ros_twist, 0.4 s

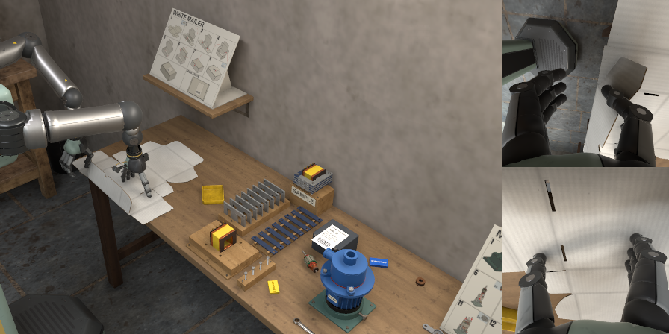R 537 -101 821, 0 2 -100, 1 100 2, 126, tips 0 -74 146, 23 74 147, 0 74 147, -23 73 146. L 398 109 862, -7 1 -100, 100 2 -7, 55, tips 0 35 144, 23 -38 146, 0 -38 146, -23 -38 146. Base. Camera -366 -1658 2160, 57 58 -58, 72 -70 2

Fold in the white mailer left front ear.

right_twist: {linear: {x: 0.003, y: -0.002, z: -0.002}, angular: {x: 0.00, y: 0.00, z: 0.00}}
right_gripper: {position: 0.114}
right_thumb: {thumb_x: 0.000, thumb_y: -0.003, thumb_z: -0.003}
right_index: {index_x: 0.000, index_y: 0.000, index_z: 0.000}
right_middle: {middle_x: 0.000, middle_y: 0.000, middle_z: 0.000}
right_ring: {ring_x: 0.000, ring_y: 0.000, ring_z: 0.000}
left_twist: {linear: {x: -0.049, y: -0.113, z: -0.002}, angular: {x: 0.00, y: 0.00, z: 0.00}}
left_gripper: {position: 0.064}
left_thumb: {thumb_x: 0.000, thumb_y: 0.012, thumb_z: -0.001}
left_index: {index_x: 0.000, index_y: 0.000, index_z: 0.000}
left_middle: {middle_x: 0.000, middle_y: 0.000, middle_z: 0.000}
left_ring: {ring_x: 0.000, ring_y: 0.000, ring_z: 0.000}
cmd_vel: {linear: {x: 0.000, y: 0.000}, angular: {z: 0.000}}
